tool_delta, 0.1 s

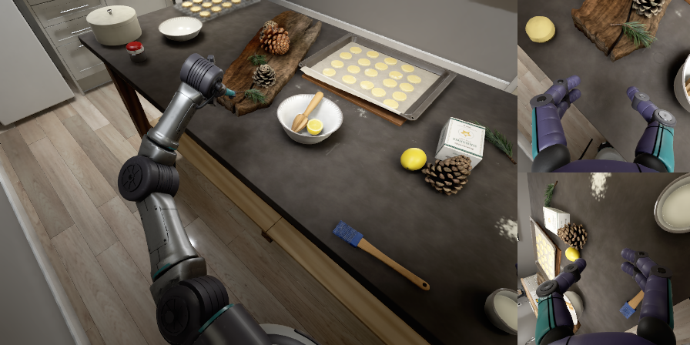R 409 385 144, 37 74 56, -15 64 -75, 34, tips 0 -23 96, 8 22 97, -8 22 97. L -99 405 561, 4 74 67, 100 0 -6, 44, tips 0 28 96, 8 -27 97, -8 -27 97. Camera 556, 0 79 61, 100 0 0

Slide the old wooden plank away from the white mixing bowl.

done
